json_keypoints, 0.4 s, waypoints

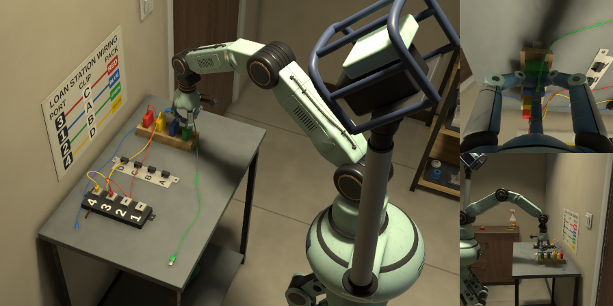R 577 -217 98, 0 1 -100, 42 91 0, 0, tips 0 -8 131, 8 5 132, -6 4 132. Base. Camera -17 1139 1435, 22 -68 -70, -93 -36 5
{"arm": {"points": [577.1, -217.5, 217.8, 572.3, -225.8, 97.7, 580.7, -207.6, 97.8], "thumb": [0.0, -8.2, 131.4], "index": [7.6, 4.6, 132.2], "middle": [-6.0, 3.6, 132.0]}, "base": [0.0, 0.0, 0.000]}

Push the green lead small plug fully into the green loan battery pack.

{"arm": {"points": [575.6, -217.4, 215.1, 566.3, -238.8, 94.9, 586.5, -194.5, 95.3], "thumb": [0.0, -22.1, 132.8], "index": [19.5, 11.5, 132.5], "middle": [-19.2, 11.5, 132.2]}, "base": [-0.2, 0.0, 0.000]}
